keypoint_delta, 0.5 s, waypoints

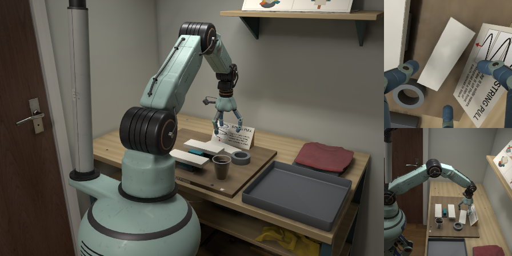R 137 570 1414, 0 100 1, 74 0 67, 93, tips 0 -54 147, 47 27 146, -47 27 147. Base. Camera 1489, -1 37 93, 100 2 0

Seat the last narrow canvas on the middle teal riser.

R500545501497499497503499504t500500500i500500500m499500500 B500500500
